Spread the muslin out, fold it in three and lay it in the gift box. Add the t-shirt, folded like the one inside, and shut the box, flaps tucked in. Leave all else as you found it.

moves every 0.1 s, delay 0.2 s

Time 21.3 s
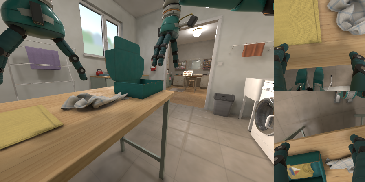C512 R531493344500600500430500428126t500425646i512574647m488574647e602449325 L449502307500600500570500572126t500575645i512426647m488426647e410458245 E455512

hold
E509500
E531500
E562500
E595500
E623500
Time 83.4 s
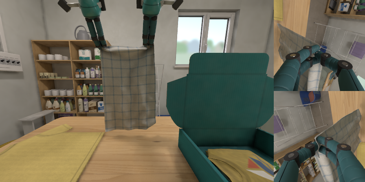C509 R513468350500571571483570430000t500494645i512502647m488503647e581441281 L467467350499571570483431570000t500499642i512493649m488499642e405443273 E500509

R499500529503500500500 L500500528503500500500
R500503528503500500500 L500503528503500500500
R500506528503500500500 L500506529504500500500
R500507528503500500500 L500508528504500500500
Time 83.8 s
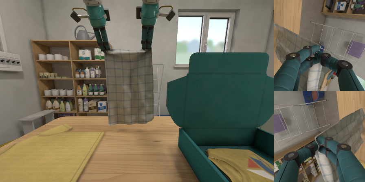C509 R512468363500568573484572433000t500494645i512502647m488503647e576444284 L467467363499569573483428568000t500499642i512493649m488499642e410445276 E500509

R500509526503500500500 L500509526503500500500
R500507519 L500507519502500499500
R501505511502500500500 L500506511
R500506502 L500506501501500500500
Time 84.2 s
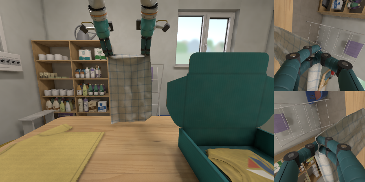C509 R512471375500565576484575436000t500494645i512502647m488503647e570447286 L467470375499566575483426564000t500499642i512493649m488499642e415449280 E500509

R500510494500500500500 L499509493
R500513488499500500500 L499513487499500500500
R500516485 L500517484
R501517484498500500500 L500518483498500500500
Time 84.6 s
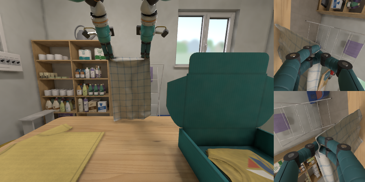C509 R512474377500564577484576437000t500494645i512502647m488503647e570449286 L467473377499565576482425564000t500499642i512493649m488499642e415451281 E500509

R500517484 L500517482498500500500
R500517483498500500500 L500516482498500500500
R500517482497500500500 L500517481497500500500
R500516482497500500500e508501498 L500516481497500500500
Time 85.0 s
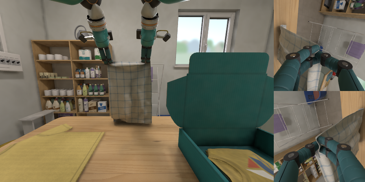C509 R512481370499566575484574435000t500494645i512502647m488503647e575451286 L467480369499566575482426565000t500499642i512493649m488499642e410453279 E500509

R501515482497500500500 L500515481498500500500
R500515481 L500515481498500500500
R500516481497500500500 L500516480497500500500
R500514481497500500500 L500514480497500500500e492499495
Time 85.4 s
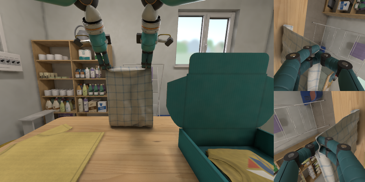C509 R513489362499569573484572432000t500494645i512502647m488503647e579453286 L467487361499569573482428568000t500499642i512493649m488499642e406455277 E500509

R500514481497501500500 L500514480497500500500
R500515481497500500500 L500514480497500500500
R500515481497500500500 L500515480497500500500
R500514481497500500500 L500514480497500500500
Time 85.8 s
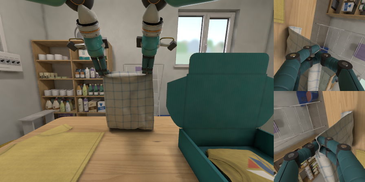C509 R513495353500571570483569430000t500494645i512502647m488503647e582455285 L467494352499572570483431570000t500499642i512493649m488499642e402455275 E500509

R500514481497500500500 L500514480496500500500
R500515480497500500500 L500514481496500500500
R500515480497500500500 L500515481497500500500
R500515481496500500500 L500515481497500500500
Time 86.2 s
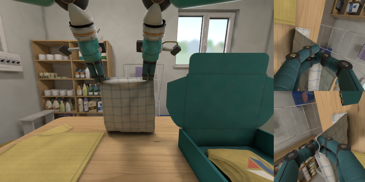C509 R513502344499574567483566427000t500494645i512502647m488503647e585457285 L467500343499575566483435574000t500499642i512493649m488499642e399457274 E500509

R500516482496500499500 L500515480496500500500
R500516482497500499500e501502500 L500515481496500500500
R500515483497500500500 L500515483496500500500
R500508489 L500509489
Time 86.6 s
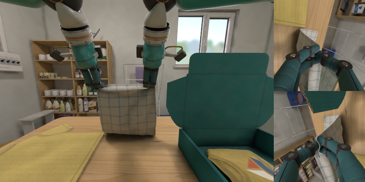C509 R513508336500578563484562423000t500494645i512502647m488503647e586459285 L467507335499578563482438577000t500499642i512493649m488499642e397459273 E500509

R500503496498500500500 L500503496
hold
R500500501
hold
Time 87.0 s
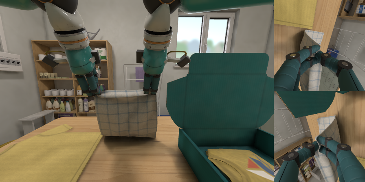C509 R513512331500580561484560422000t500494645i512502647m488503647e587460285 L467511330499580560483441579000t500499642i512493649m488499642e396460272 E500509

hold
hold
R500504496 L500504496499500500500
R501508492498500500500 L501508492498500500500
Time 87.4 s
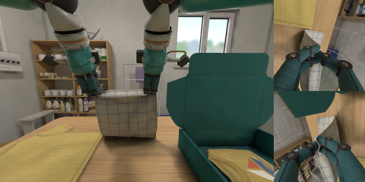C509 R513513331500580560484559421000t500494645i512502647m488503647e587460285 L467511330499580560482441579000t500499642i512493649m488499642e396460272 E500509

R502513488496500500500 L501513488497500500500e500501500
R502515486496501500500 L502515485496500500500
R502517484495501500500 L501516483495500500500
R501517483495500500500 L501517482494500500500
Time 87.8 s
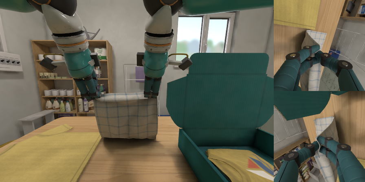C509 R513516328499582558484557420000t500494645i512502647m488503647e587461285 L468514327499582558483443580000t500499642i512493649m488499642e396461272 E500509

R501517483495500500500 L501516483495500500500
R502517484495500500500 L502516483495500500500
R502517484494500500500 L502517483494500500500
R501517484494500500500 L502517483494500500500
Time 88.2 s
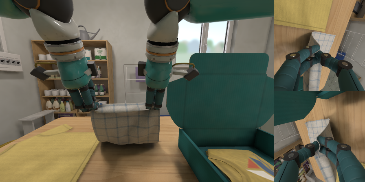C509 R514523320500585552483551416000t500494645i512502647m488503647e588465286 L468521319499586552482449584000t500499642i512493649m488499642e396463273 E500509

R501516484495500500500 L501516483495500500500
R501516483495500500500 L500516483495500500500
R501516483494500500500 L501516483494500500500
R500517483494500500500e499505501 L501516483494500500500e501504502
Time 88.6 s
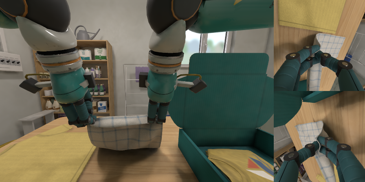C509 R515530313500589545483544412000t500494645i512502647m488503647e589469286 L469529311499590545483456588000t500499642i512493649m488499642e396467273 E500509

R500517483495500500500 L500515483495500500500
R500515483495500500500 L500515483495499500500
R501516483494500499500 L500516482494499500500
R501516483494500500500 L501516483494500500500
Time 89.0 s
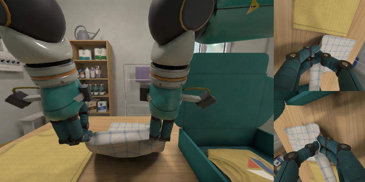C509 R515537305500593538483537409000t500494645i512502647m488503647e589471286 L469535304500593537483463591000t500499642i512493649m488499642e396469274 E500509

R501516483494500500500 L500516483494500500500
R500516484494500500500 L500515483494500500500
R500517484494500500500 L500515483494500500500
R500517483494500500500 L500516483493500500500
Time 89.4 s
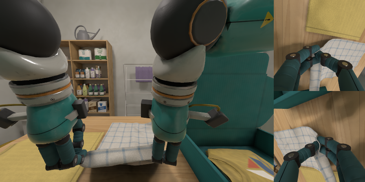C509 R515544297500596530483529406000t500494645i512502647m488503647e589476286 L469542296499596529482471594000t500499642i512493649m488499642e396473274 E500509

R500516483493500500500 L500516482493500500500
R500516483493500500500 L500516482494500500500
R500516483494500500500 L500515482494500500500e501507500
R500515482494500500500 L500515482494500500500e500506500
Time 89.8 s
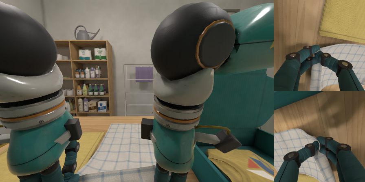C509 R515551290500598521483520404000t500494645i512502647m488503647e588481286 L469549288499598520482480596000t500499642i512493649m488499642e396478274 E500509

R500514482494500500500 L500513481494500500500
R500514481494500500500 L500513480494500500500
R500512481495500500500 L499511480494500500500
R500511479495500500500 L500510479495500500500
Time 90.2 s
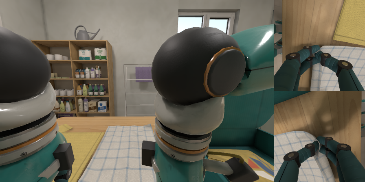C509 R515558281500599511483511402000t500494645i512502647m488503647e588487286 L469556280499599511482489598000t500499642i512493649m488499642e397481274 E500509

R500509479495500500500 L500510478495500500500
R500508480495500500500e498506500 L500509479495500500500
R500506484 L500506485
R500504490498500500500 L500503490498500500500
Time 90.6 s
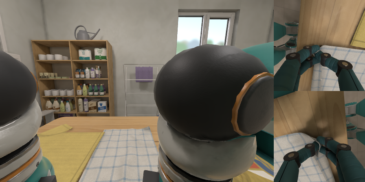C509 R515563272500600504483504401000t500494645i512502647m488503647e587491285 L469561270499600503482497598000t500499642i512493649m488499642e397486274 E500509

R500502495
hold
L500500500
hold
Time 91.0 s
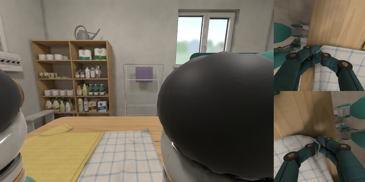C509 R515565267500600500483500401000t500494645i512502647m488503647e587493285 L469562265500600500482500598000t500499642i512493649m488499642e397488274 E500509

hold
E500502
E500519
E500548
E500579
E500599
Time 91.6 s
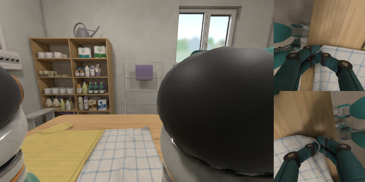C511 R515564267500600500483500401000t500494645i512502647m488503647e587492285 L469561265500600500482500598000t500499642i512493649m488499642e397487274 E500511

E500599
E500578
hold
hold
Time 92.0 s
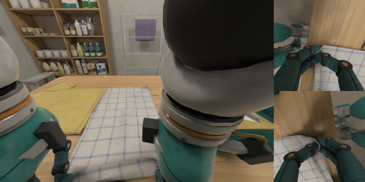C534 R516555268500600500482500402000t500494645i512502647m488503647e587484285 L470553267500600500483500598000t500499642i512493649m488499642e397479275 E500534

hold
hold
hold
hold
hold
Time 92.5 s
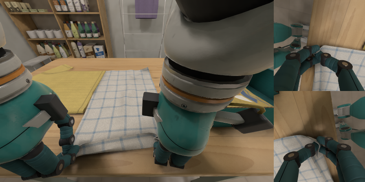C540 R516553269500600500482500402000t500494645i512502647m488503647e587482286 L470551267500600500483500599000t500499642i512493649m488499642e397477276 E500540

R500500500500499500500t500519490i500485492m500485492 Lt500479485i500528484m500511495
R500501499t500504496i500500497m500500497 L500501499500501500500t500496495i500511492m500498500
R500501499500499500500t500483500i500521500m500520500 L500501498t500522502i500487497m500478504
R500500498500498500500t500473500i500529500m500524500 L500500498500501500500t500532503i500478498m500470504
R500500498t500471501i500529500m500529501 L500500498500502500500t500533504i500472499m500469505
R500500499500499500500t500483500i500517499m500518500 Lt500522502i500480500m500482502
